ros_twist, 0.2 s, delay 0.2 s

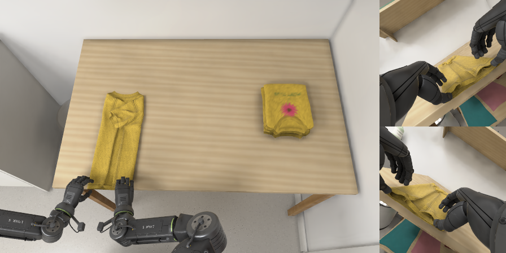R 474 -50 837, 48 22 -85, 86 6 50, 26, tips 12 20 104, 18 59 105, 3 58 105, -10 59 102, -24 61 92. L 469 68 836, 47 -23 -85, -87 6 -50, 26, tips 13 -20 105, 18 -59 106, 3 -58 106, -11 -59 102, -23 -61 91. Base. Camera 239 -361 1952, 40 6 -91, 6 -100 -4

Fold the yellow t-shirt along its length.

right_twist: {linear: {x: 0.005, y: -0.003, z: -0.033}, angular: {x: 0.00, y: 0.00, z: 0.00}}
right_gripper: {position: 0.026}
right_thumb: {thumb_x: 0.000, thumb_y: 0.000, thumb_z: 0.000}
right_index: {index_x: 0.000, index_y: 0.000, index_z: 0.000}
right_middle: {middle_x: 0.000, middle_y: 0.000, middle_z: 0.000}
right_ring: {ring_x: 0.000, ring_y: 0.000, ring_z: 0.000}
right_little: {little_x: 0.000, little_y: 0.000, little_z: 0.000}
left_twist: {linear: {x: 0.003, y: 0.004, z: -0.028}, angular: {x: 0.00, y: 0.00, z: 0.00}}
left_gripper: {position: 0.026}
left_thumb: {thumb_x: 0.000, thumb_y: 0.000, thumb_z: 0.000}
left_index: {index_x: 0.000, index_y: 0.000, index_z: 0.000}
left_middle: {middle_x: 0.000, middle_y: 0.000, middle_z: 0.000}
left_ring: {ring_x: 0.000, ring_y: 0.000, ring_z: 0.000}
left_little: {little_x: 0.000, little_y: 0.000, little_z: 0.000}
cmd_vel: {linear: {x: 0.000, y: 0.000}, angular: {z: 0.00}}
